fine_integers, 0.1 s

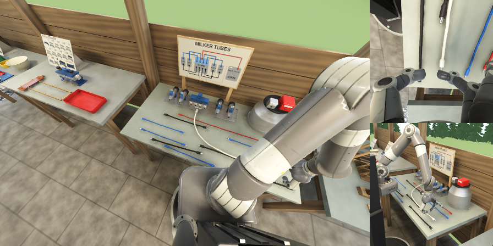R 185 -413 98, 6 -3 -100, 96 -26 7, 24, tips 0 -25 158, 30 124 157, 0 23 160, -30 124 157. Base. Head 2 56. Camera 11 159 864, 56 2 -83, 3 -100 0
18451,-41275,9813,24476,18737,531,2400,0,-2469,15791,3034,12444,15693,0,2261,16037,-3034,12416,15724,0,0,0,349,9780

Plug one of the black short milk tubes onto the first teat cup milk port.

15431,-44847,7166,24729,18100,165,2426,0,-2443,15738,3034,12449,15721,0,2272,16029,-3034,12441,15702,11,-1,-3,347,9765
